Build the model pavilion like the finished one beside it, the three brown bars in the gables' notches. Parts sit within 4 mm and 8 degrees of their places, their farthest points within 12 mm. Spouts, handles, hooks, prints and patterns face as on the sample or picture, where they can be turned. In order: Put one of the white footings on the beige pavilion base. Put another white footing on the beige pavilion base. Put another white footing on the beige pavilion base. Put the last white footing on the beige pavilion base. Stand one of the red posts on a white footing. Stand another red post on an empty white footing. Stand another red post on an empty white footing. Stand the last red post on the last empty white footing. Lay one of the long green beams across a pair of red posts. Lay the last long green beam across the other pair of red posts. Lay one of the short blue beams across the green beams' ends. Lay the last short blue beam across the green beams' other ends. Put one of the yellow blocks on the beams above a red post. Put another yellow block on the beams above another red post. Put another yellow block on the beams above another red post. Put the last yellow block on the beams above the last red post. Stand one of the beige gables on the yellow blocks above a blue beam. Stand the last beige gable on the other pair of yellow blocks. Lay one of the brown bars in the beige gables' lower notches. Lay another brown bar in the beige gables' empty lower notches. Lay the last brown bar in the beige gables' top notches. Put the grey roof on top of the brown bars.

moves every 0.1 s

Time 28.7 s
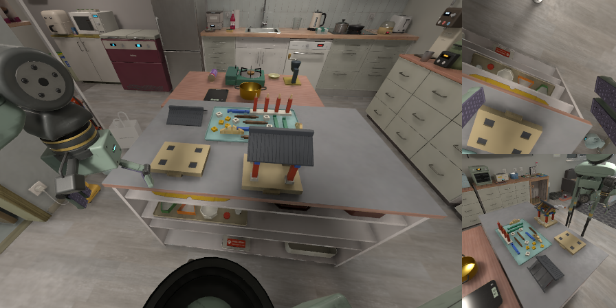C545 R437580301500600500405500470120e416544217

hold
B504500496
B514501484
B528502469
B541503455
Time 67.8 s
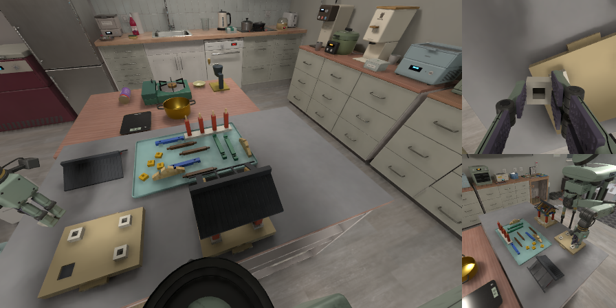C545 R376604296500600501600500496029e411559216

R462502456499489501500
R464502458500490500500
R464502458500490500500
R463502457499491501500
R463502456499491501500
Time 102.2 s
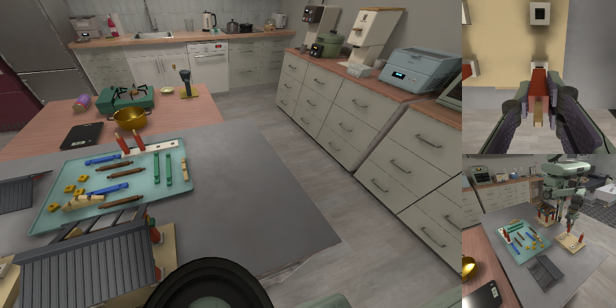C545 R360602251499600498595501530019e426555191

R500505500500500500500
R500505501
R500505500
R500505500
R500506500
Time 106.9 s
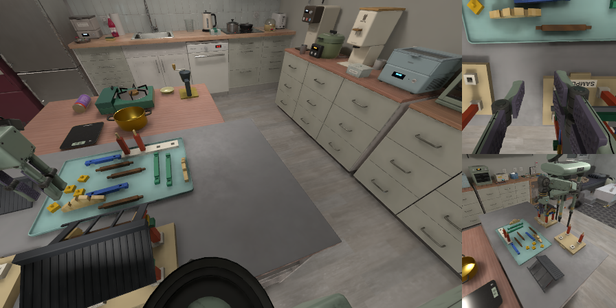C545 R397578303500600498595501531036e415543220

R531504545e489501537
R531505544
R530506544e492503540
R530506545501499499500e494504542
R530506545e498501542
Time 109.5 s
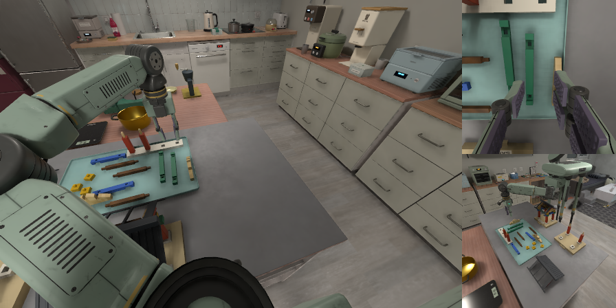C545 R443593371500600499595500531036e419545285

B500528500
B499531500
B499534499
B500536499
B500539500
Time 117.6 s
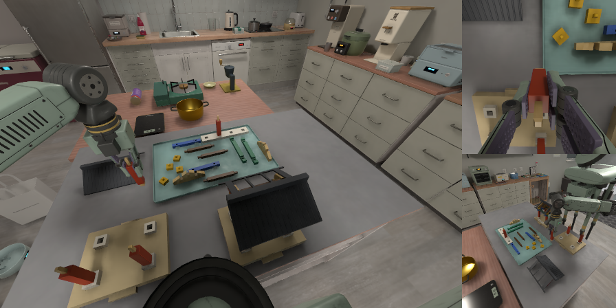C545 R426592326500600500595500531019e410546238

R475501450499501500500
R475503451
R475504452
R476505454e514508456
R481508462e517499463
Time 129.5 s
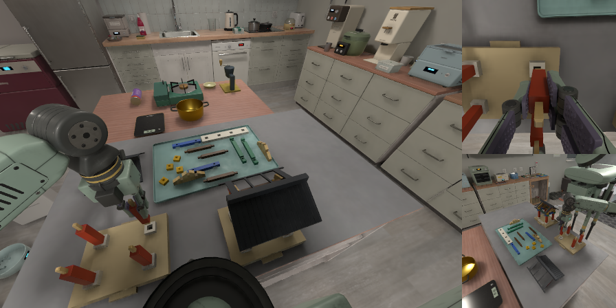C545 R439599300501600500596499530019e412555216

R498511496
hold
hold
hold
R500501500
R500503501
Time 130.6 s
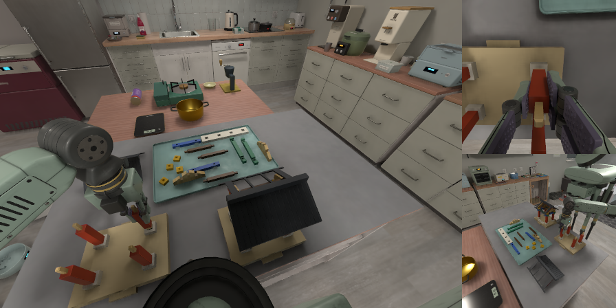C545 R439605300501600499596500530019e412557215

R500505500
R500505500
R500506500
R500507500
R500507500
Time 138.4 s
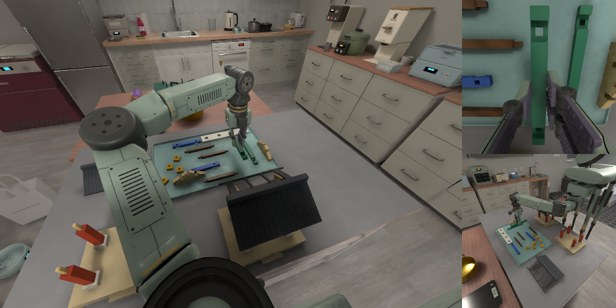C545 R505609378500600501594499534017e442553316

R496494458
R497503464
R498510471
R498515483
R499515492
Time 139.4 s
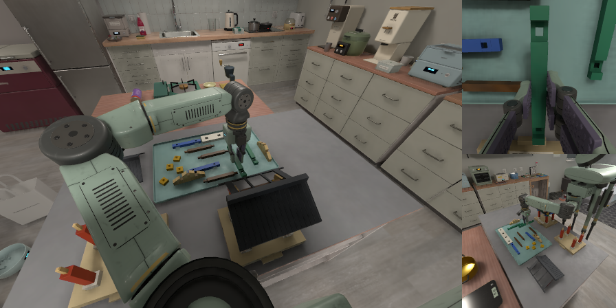C545 R504614362500600500594500534017e432552307

B487506502
B478510503
B478510503
B487505502
hold
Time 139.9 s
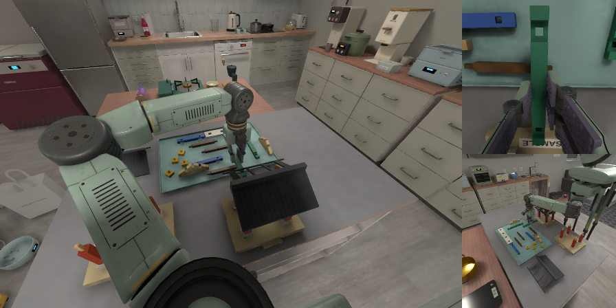C544 R504614362501600500594499534017e432553308

hold
hold
hold
hold
hold
R492493497500499500500
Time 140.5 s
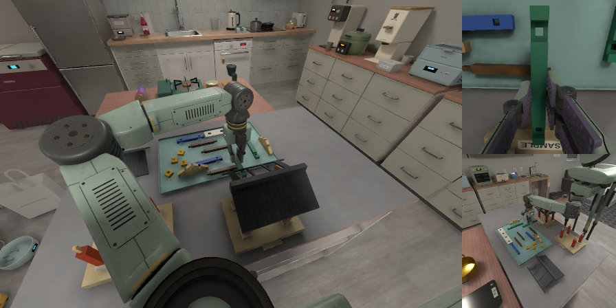C545 R504614362500600500594500534017e432552307

R484485493500497500500
R474480488500494499500
R467479484500490500500
R463479480499486500500
R461479478499483500500
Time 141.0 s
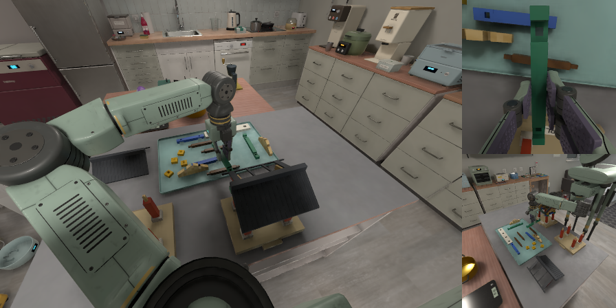C545 R489604355501600500588499548017e423547293

R462482477499482500500
R464483477499482500500e483494461
R467485476499482500500e483507467
R468486476499482501500e484510468
R471488477499482501500e489502467
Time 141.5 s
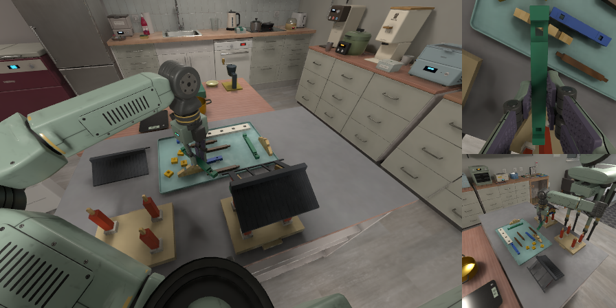C545 R472596343501600500569499572017e413547272

R473488476499482500500
R475488475500482500500
R475489474500482500500
R476490473499482500500
R476490473499482500500
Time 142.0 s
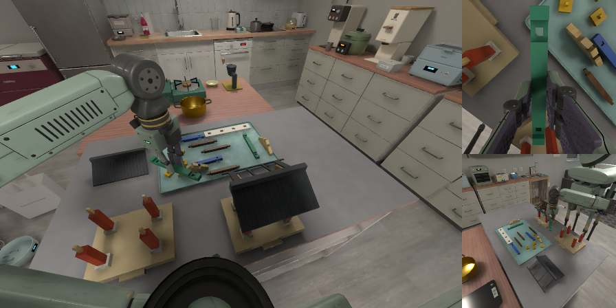C545 R457589330501600501541498591017e411544251

R477491471499481500500
R479492471499482500500
R479492469499482500500
R478493466500482500500e506502458
R480494464500482500500e508505457
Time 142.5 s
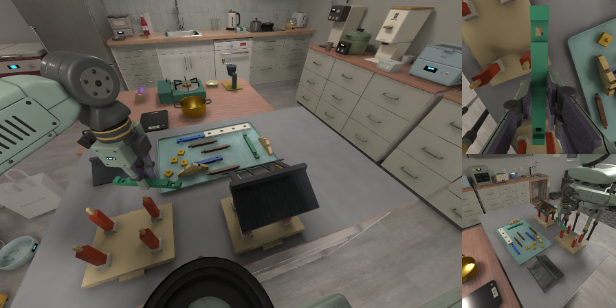C545 R444584312501600501504499600017e413544228

R480495461499482500500e513502453
R480497458499483500500e520499450
R482499458499484500500e521502451
R485503461499488500500
R488507468499493500500
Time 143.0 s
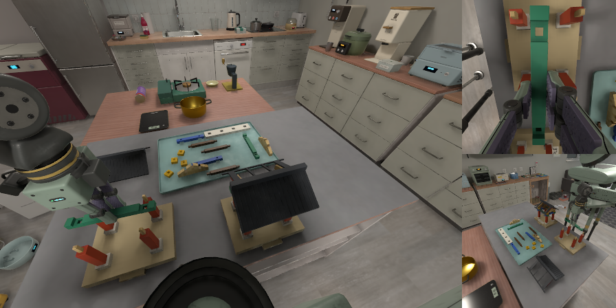C545 R434583290501600501474499597017e422546203

R492511478
R496512487500499500500
R498509494
hold
hold
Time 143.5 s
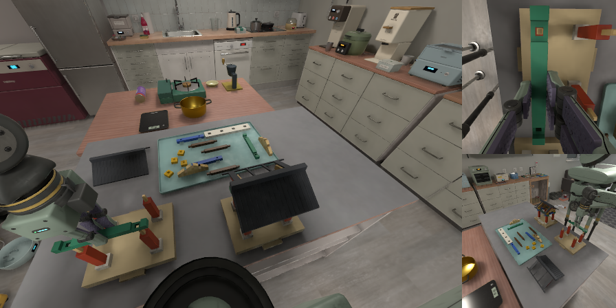C545 R432588283501600501471499596017e425551195

hold
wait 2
R500502500499500500500
R499504500
R499505500
R500505500
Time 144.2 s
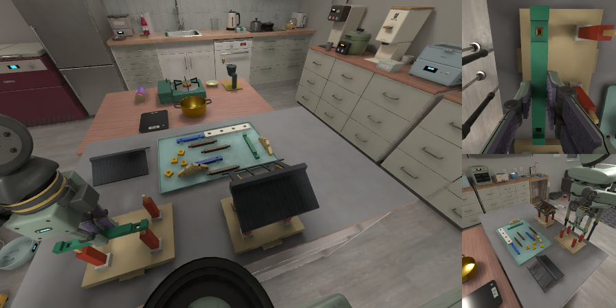C545 R432589283501600500471500596017e425551195

R500505500
R500505501
R501505500
R501505500
R500505500
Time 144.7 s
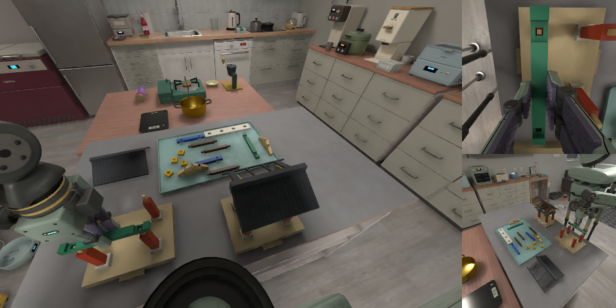C545 R432592283501600500471500596017e424552195

R500506500
R500506500
R500506500
R500506500
R500506500
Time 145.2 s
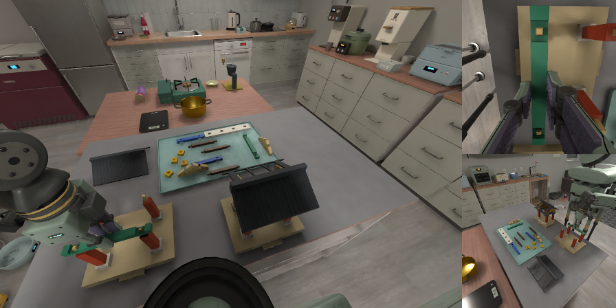C545 R432595283501600500471500596017e424554195

R500506500
R501505500
R501505500
R500506500
R500506500
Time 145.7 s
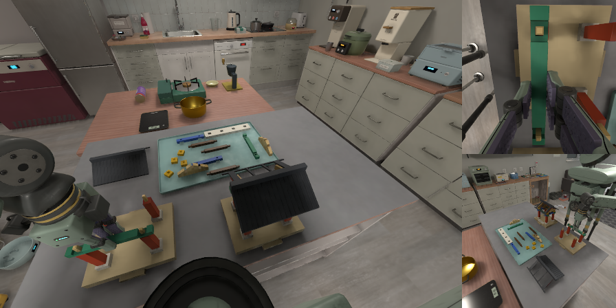C545 R432597283501600500471500596017e424555195

R500508500500500499500
R500510500
R500500500
hold
hold
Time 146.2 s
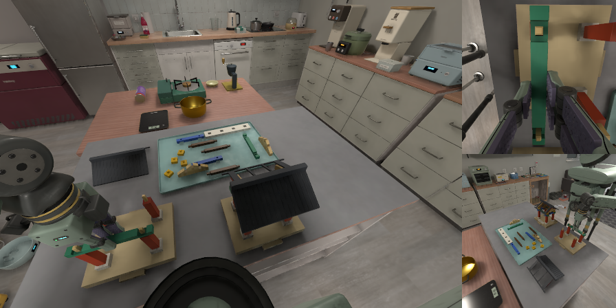C545 R432597283501600500471500596017e424555194

R500501500500500500500
R500501500
hold
R501502500
R500504500
R500505500
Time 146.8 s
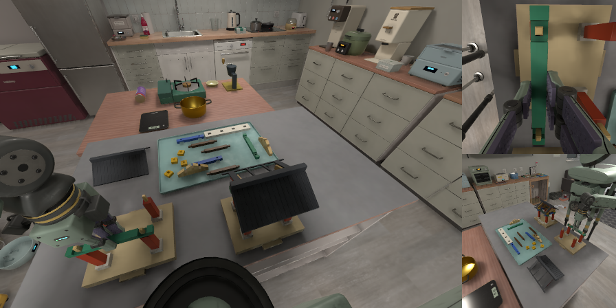C545 R432597283501600501471500596017e424555194

hold
hold
R500502500499500499510
R500500500499500499512
R500499500500500500500
hold
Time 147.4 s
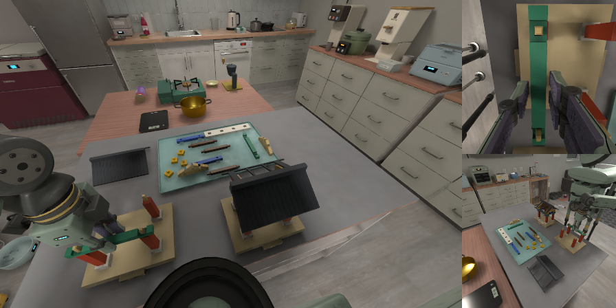C545 R432597283501600500471501596025e424554194

hold
R500498500
R500489500
R502479502
R509474510500502500500
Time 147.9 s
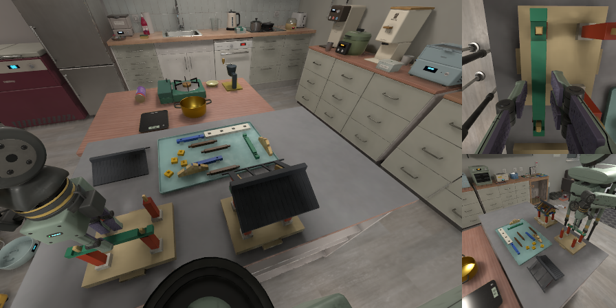C545 R432592283501600500471500596029e424552195

R516474520500504500500
R524482531500508500500
R530491539500512500505
R533498543500515499500e477492557
R534502544500516499500e474503564
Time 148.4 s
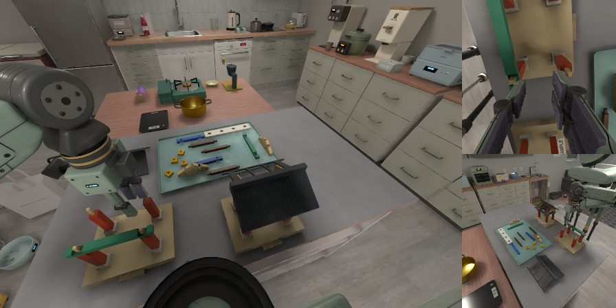C545 R446584300501600500488501599035e417542217

R533504542500517500500e482501562
R533505541501518500500
R533506541501518500500
R530506540500518500500
R530507540501518500500e502501557
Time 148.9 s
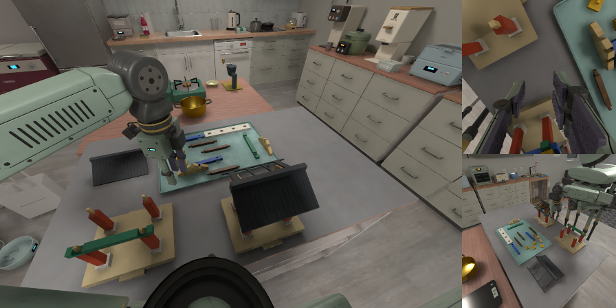C545 R463586323500600498521502598034e413539250

R530507538501518499500e500517560
R530508538501519499500e503519559
R528509537501518500500e511510553
R529508537501518500500e515505548
R529508537501518500500e518505545
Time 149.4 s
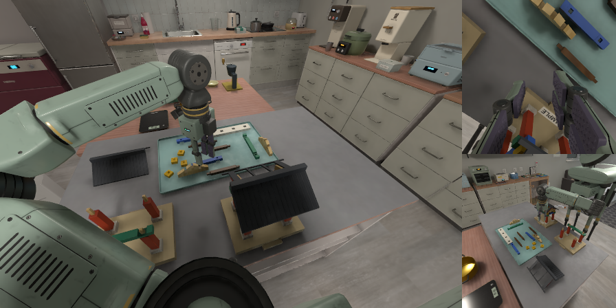C545 R479591343500600498553501585034e417545280

R529509538501518500500e521506545
R530510539501518500500
R530510539501518500500
R530511539501518500500
R531512541501518500500
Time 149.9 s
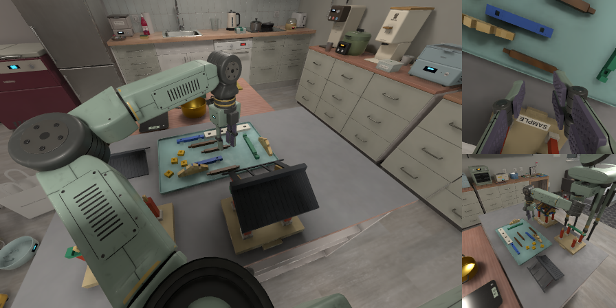C545 R496596364500600498579501562034e431549304

R532512542501517500500
R532513542501517500500e537506533
R532514542501516499500
R530514540501514499500
R527515537502511500500
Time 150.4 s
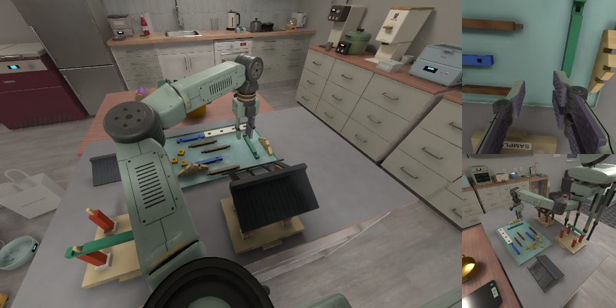C545 R513603386500600498593501536034e452553322

R523516532502507500500
R518517525501503500500
R510517516501501500500
R505517508
R501510503
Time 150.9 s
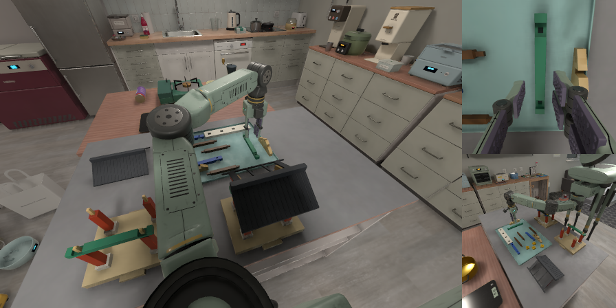C545 R522611397499600498596501529034e465559330

R499504501
hold
hold
R500509500
R500518500
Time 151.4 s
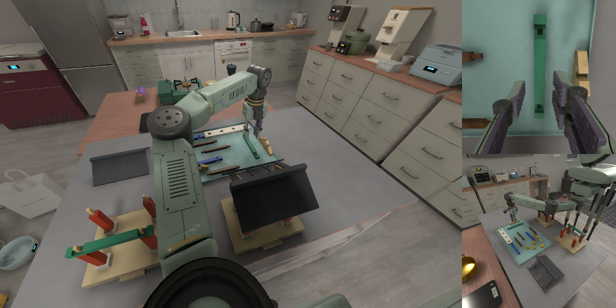C545 R522613398499600499596501529034e464560330

R500525500
R500525500
R500522500
R499516500500500500475
R500509500
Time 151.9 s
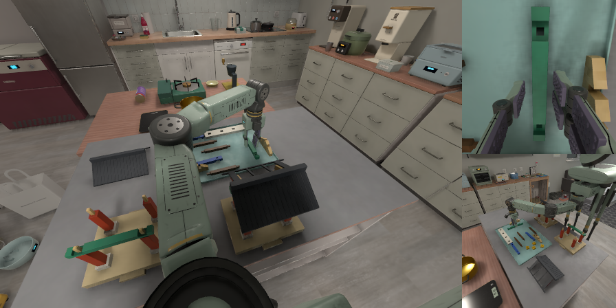C545 R522626398499600499596501529034e463566330

R500504500
hold
hold
hold
hold
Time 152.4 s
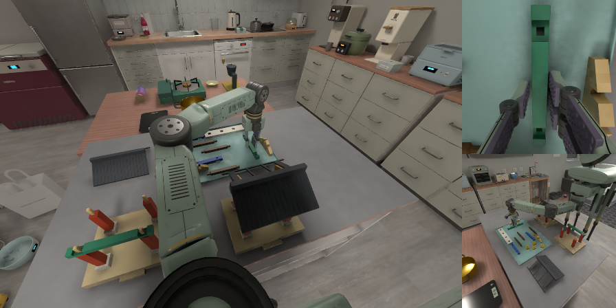C545 R522627398499600499596501529023e463566330

hold
hold
R498489498
R494479494500501500500
R485474486500504500500
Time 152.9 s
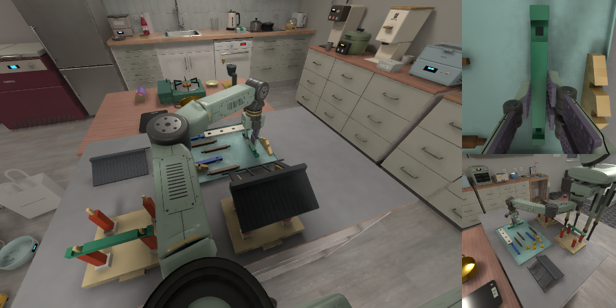C545 R521623397499600499596501529017e461564329

R477476477499507500500
R469476470499510500500
R466476467499513500500
R463477465499516500500
R464479465499517500500
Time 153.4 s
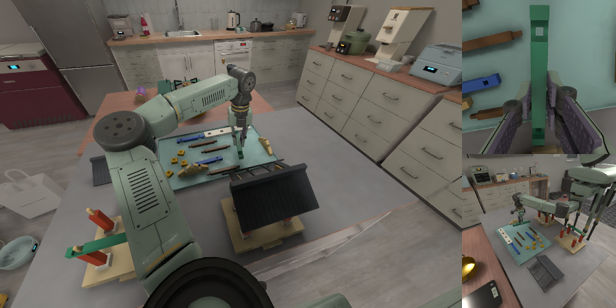C545 R507611383499600500599501511017e442556317

R464480466499518500500
R465481466499518500500e468499469
R465482466499519500500e470500468
R466484468499519500500
R468485469499518500500
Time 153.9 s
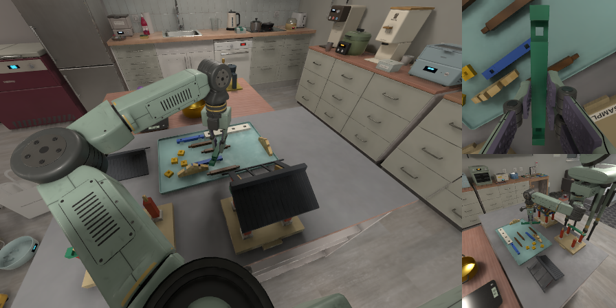C545 R486600363499600500597501474017e424554299

R469486469499518501500
R467486469499519501500e480490460
R468487469499519500500e483489459
R468487469499519500500e484495460
R468488470499518500500e486493457
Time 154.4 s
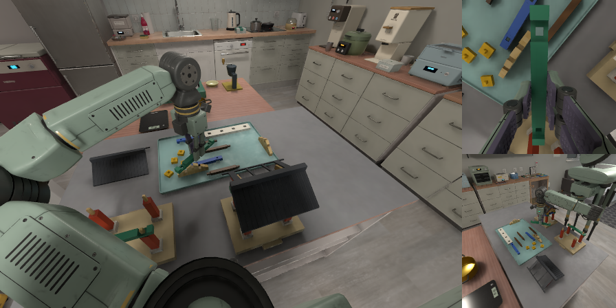C545 R468592346498600500582502442017e413551278

R468488469499518500500e488495457
R467488468500519500500e491496456
R466489467500519500500e492497451
R465490467499518500500e496495450
R464492465499518500500e499497450
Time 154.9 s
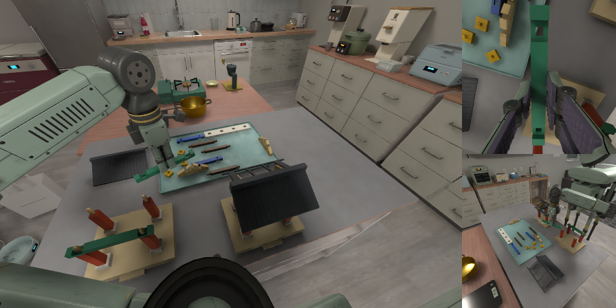C545 R450586328499600501557501418017e409549252

R462492464499518501500e501498448
R462495464499516500500e505498449
R464497466499514500500e509495451
R469501471500511501500e508501460
R475504475500507501500e508501467
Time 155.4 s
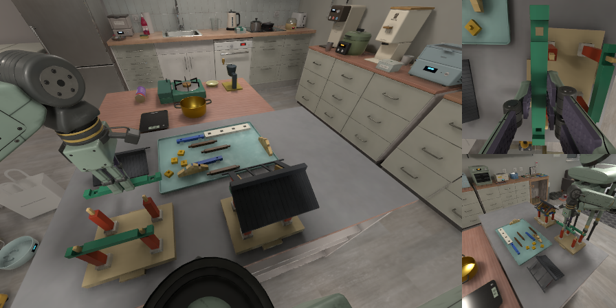C545 R432584311499600501533501406017e411549225

R482509483e509496475
R489512490e507497484
R495508496e502501493
R499503499e500501499
hold
